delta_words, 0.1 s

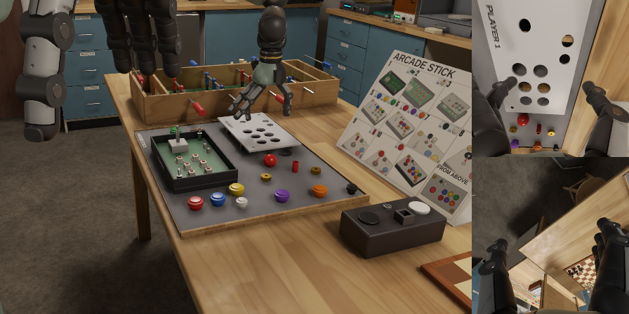R -93 90 310, 0 100 0, 23 0 97, 126, tips 0 -75 145, 23 74 147, 0 74 147, -23 74 147. L 98 420 1155, 0 100 -1, 93 0 36, 98, tips 0 59 145, 23 -103 129, 0 -57 147, -23 -101 131. Base. Camera 507, 1 44 90, 100 -2 0

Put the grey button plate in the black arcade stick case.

R right 0 L left 2 down 15 open 1t500500500i500500500m500500500r500498498 B500500500
